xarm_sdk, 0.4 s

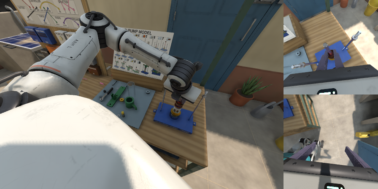R 337 -381 367, 0 0 -100, 0 -100 0, 128. L 511 154 164, 50 2 -86, 4 -100 0, 22. Base. Head 45 46. Camera 127 57 550, 50 49 -71, 70 -71 0
right.set_servo_cartesian([336.8, -381.4, 367.4, -179.9, 0.0, 0.0])
right.set_gripper_position(850)
left.set_servo_cartesian([510.7, 153.6, 164.3, -179.9, -30.2, 2.3])
left.set_gripper_position(149)
base.move(0.0, 0.0, 0.0)
head.move(44.7, 45.5)

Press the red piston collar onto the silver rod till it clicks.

right.set_servo_cartesian([337.1, -381.2, 367.5, -180.0, 0.0, 0.0])
left.set_servo_cartesian([509.2, 153.6, 165.4, -180.2, -29.8, 2.5])
left.set_gripper_position(235)
base.move(-0.3, 0.1, 0.0)
